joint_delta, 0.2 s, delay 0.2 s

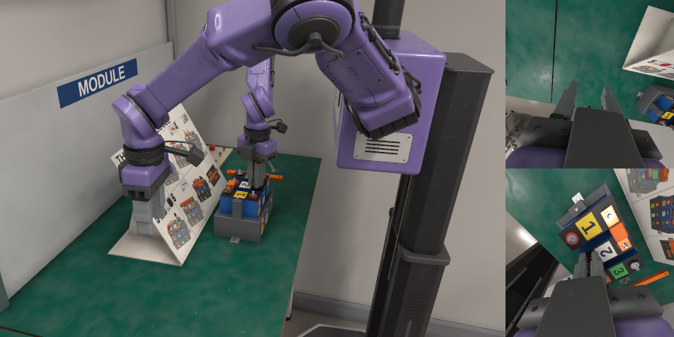R joints 129 -1 46 121 -55 -44 44, 317 -4 934, -1 0 -100, 88 -48 -1, 9. L joints 149 43 11 110 -39 -64 43, 467 337 1013, 0 0 -100, -3 -100 0, 46. Torso joints 820. Base. Camera 195 943 1435, 12 -89 -44, -99 -15 3

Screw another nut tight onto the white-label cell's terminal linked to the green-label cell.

R555453465503567572743498 L498500501499500501500500 B500500500
